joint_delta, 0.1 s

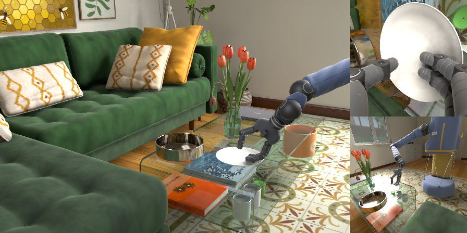R joints 49 56 -81 114 -29 -55 -71, 750 -272 48, 64 0 -77, -77 0 -64, 35, tips 0 -30 176, 15 28 178, -15 28 178. Torso joints 391. Camera 210 1015 627, 54 -78 -30, -82 -57 -2

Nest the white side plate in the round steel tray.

R493503494504520496488501t500500500i500500500m500500500
